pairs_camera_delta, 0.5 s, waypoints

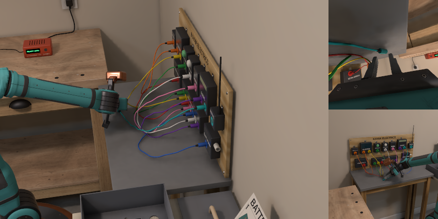R -193 -16 2053, 9 6 99, -100 -2 9, 31. Camera 1088, -3 -85 -52

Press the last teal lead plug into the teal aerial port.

position x=+2 y=+13 z=+18
